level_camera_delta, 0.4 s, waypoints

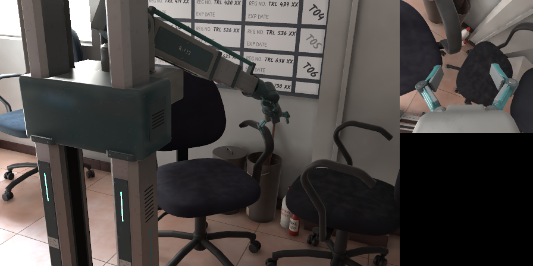R 320 549 1613, 27 76 59, 92 -39 8, 96. Base. Camera 1282, 0 34 94, 100 -1 0

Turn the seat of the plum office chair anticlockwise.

R466535553496522501500 B500500500
